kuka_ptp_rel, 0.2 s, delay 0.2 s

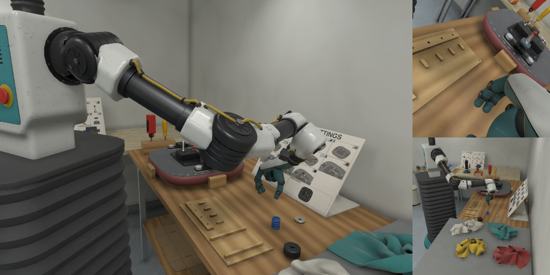R joints 10 59 75 95 -87 -83, 373 -506 88, 0 0 -100, 34 94 0, 40, tips 15 20 125, 24 74 125, 6 75 125, -10 40 66, -22 39 60. Torso joints 399. Base. Camera -411 -654 473, 87 42 -26, 44 -90 2

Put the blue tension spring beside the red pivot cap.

PTP_REL {A1 2.77, A2 -1.33, A3 -4.56, A4 -2.48, A5 -1.12, A6 -2.71}
GRIP(39.8)
